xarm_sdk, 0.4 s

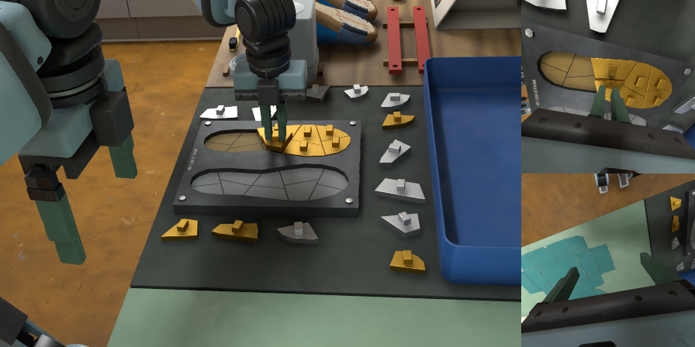R 424 -145 299, 0 0 -100, 0 100 0, 110. L 458 360 46, 0 0 -100, 100 10 0, 11. Base. Camera 715 -590 695, -23 77 -60, 97 23 -9
right.set_servo_cartesian([423.9, -144.7, 299.0, -180.0, 0.0, 180.0])
right.set_gripper_position(850)
left.set_servo_cartesian([457.9, 359.5, 46.2, 179.9, -0.1, 95.7])
left.set_gripper_position(87)
base.move(0.0, 0.0, 0.0)

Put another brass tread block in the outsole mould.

right.set_servo_cartesian([423.9, -144.7, 298.9, -180.0, 0.0, 180.0])
left.set_servo_cartesian([458.5, 359.7, 38.3, 180.0, 0.0, 95.5])
left.set_gripper_position(0)
